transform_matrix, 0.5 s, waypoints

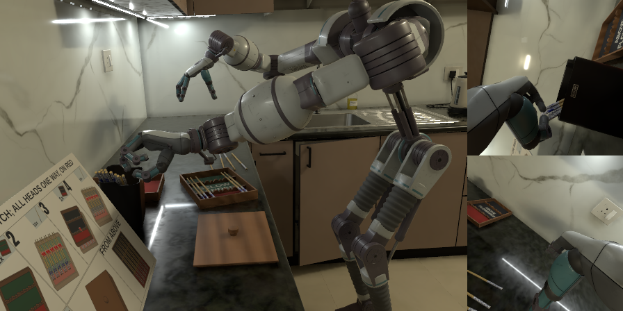R 676 -331 1067, 0 0 -100, 100 0 0, 119, tips 21 -14 152, 30 130 154, 6 130 154. L 919 403 983, 71 47 -53, -71 46 -53, 0, tips 24 -43 133, 27 -74 136, 9 -54 93. Base. Camera 814 1361 1284, -16 -95 -28, -98 18 -4
right matrix: -0.001 1.000 0.001 0.676 1.000 0.001 -0.001 -0.331 -0.001 0.001 -1.000 1.067; gripper: 0.119; thumb: 0.021 -0.014 0.152; index: 0.030 0.130 0.154; middle: 0.006 0.130 0.154
left matrix: 0.006 -0.708 0.706 0.919 -0.750 0.464 0.471 0.403 -0.661 -0.533 -0.528 0.983; gripper: 0.000; thumb: 0.024 -0.043 0.133; index: 0.027 -0.074 0.136; middle: 0.009 -0.054 0.093
base: 0.000 0.000 0.000

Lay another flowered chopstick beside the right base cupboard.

right matrix: 0.000 1.000 0.000 0.677 1.000 0.000 0.000 -0.331 0.000 0.000 -1.000 1.066; middle: 0.006 0.130 0.155
left matrix: 0.005 -0.689 0.725 0.935 -0.752 0.475 0.457 0.414 -0.659 -0.548 -0.516 0.965; index: 0.026 -0.074 0.135; middle: 0.009 -0.054 0.092
